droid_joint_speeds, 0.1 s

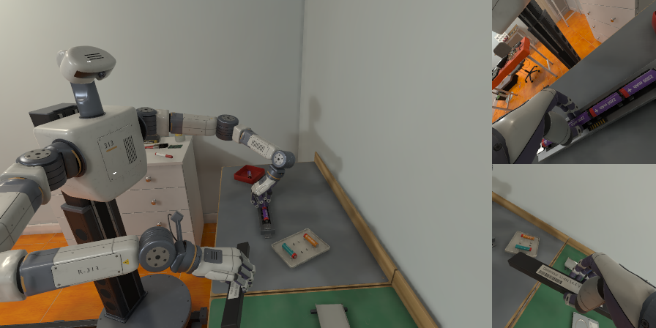R joints 78 62 -87 101 71 -31 28, 625 -234 157, 19 26 -95, 90 34 28, 29, tips 15 25 124, 21 69 126, 4 68 125, -13 67 122, -28 66 109. L joints 77 33 -91 61 108 -97 -130, 562 241 43, 11 3 -99, 92 38 12, 14, tips 15 -32 124, 24 -60 125, 7 -61 125, -10 -43 56, -22 -42 51. Torso joints 679. Camera 818 -658 693, -30 84 -44, 95 32 -5

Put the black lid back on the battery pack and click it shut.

[-0.04, -0.09, 0.04, 0.12, -0.34, -0.08, 0.37, 0.86, 0.000, 0.000, 0.000, 0.000, 0.000, 0.000, 0.000, 0.000, 0.000, 0.000, 0.000, 0.000, 0.000, 0.000, 0.000, 0.01, 0.04, 0.01, 0.07, 0.00, 0.00, 0.03, 0.81, -0.004, 0.024, 0.000, 0.001, -0.025, -0.003, -0.002, -0.024, 0.001, 0.000, 0.000, 0.000, 0.000, 0.000, 0.000, 0.001]
